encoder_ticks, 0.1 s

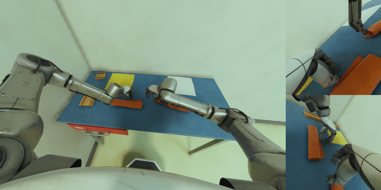R joints 44 34 -61 112 37 -64 31, 588 -6 215, 1 0 -100, 67 74 1, 40, tips 14 23 134, 25 79 135, 7 79 136, -11 79 131. L joints 74 55 -117 107 6 -38 109, 626 177 161, 4 -2 -100, -95 30 -5, 15, tips 16 -35 134, 25 -66 135, 6 -66 135, -11 -67 131. Torso joints 850. Base. Head 6 50. Camera 133 9 796, 64 7 -77, 11 -99 0
2550,2436,1358,3324,2464,1314,2400,40,14,23,134,25,79,135,7,79,136,-11,79,131,2888,2673,719,3263,2117,1613,3285,15,16,-35,134,25,-66,135,6,-66,135,-11,-67,131,850,0,0,2048,2117,2618

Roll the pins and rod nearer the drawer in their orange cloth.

2550,2436,1358,3324,2463,1314,2400,40,14,23,134,25,78,135,7,78,136,-11,79,131,2908,2691,716,3296,2132,1603,3276,15,16,-35,134,25,-66,136,6,-66,136,-11,-66,131,850,0,0,2048,2118,2618
